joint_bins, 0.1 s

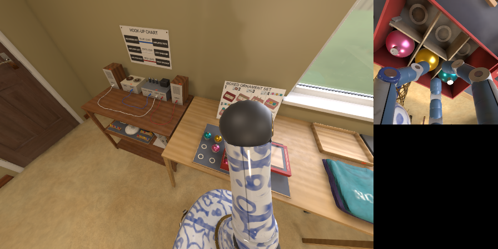R joints -52 31 -59 125 33 44 55, 420 -1 117, -2 -7 -100, 12 -99 7, 22, tips 0 -19 147, 17 9 147, -16 9 146. Torso joints 499. Base. Camera 13 179 761, 61 24 -75, 36 -93 0

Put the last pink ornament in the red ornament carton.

117 133 126 123 133 130 145 44 128 127 128 128 128 128 127 128 128 128 128 128 128
